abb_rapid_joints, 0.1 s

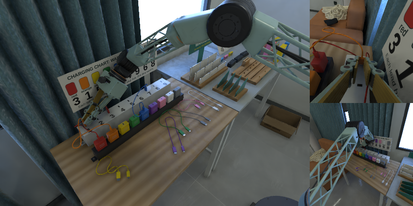R joints -16 65 60 64 54 -112, 1030 545 123, 6 78 -63, 100 -5 3, 16. Torso joints 90. Camera 370 715 744, 55 -51 -66, -69 -72 -2
MoveAbsJ [-16.1,65.4,59.7,64.1,54.3,-111.7], vmax, fine, tool0;
g_MoveTo 15.5;
Set_torso [89.9];

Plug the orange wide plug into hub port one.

MoveAbsJ [-16.4,65.4,59.5,62.9,53.7,-110.8], vmax, fine, tool0;
g_MoveTo 0.0;
